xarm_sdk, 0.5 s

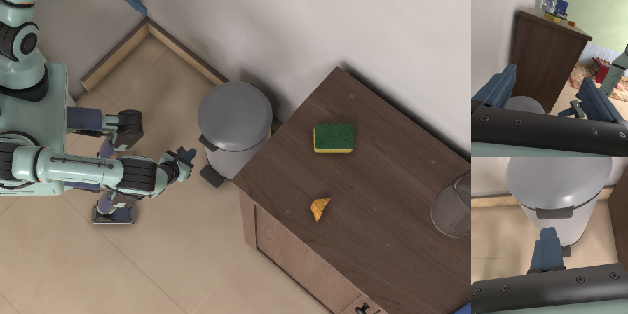R 333 -19 400, 46 61 -64, 80 -60 0, 0. L 288 307 780, 68 -73 -7, -72 -68 14, 94. Camera 513 -705 2263, -2 34 -94, 100 -6 -4
right.set_servo_cartesian([332.9, -19.0, 399.6, 179.8, -50.0, 53.6])
right.set_gripper_position(0)
left.set_servo_cartesian([288.0, 307.0, 779.6, 116.3, -80.9, 16.6])
left.set_gripper_position(850)

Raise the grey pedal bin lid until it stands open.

right.set_servo_cartesian([365.1, 9.2, 321.0, 180.0, -50.0, 53.1])
right.set_gripper_position(4)
left.set_servo_cartesian([288.1, 307.0, 779.6, 116.3, -80.9, 16.6])
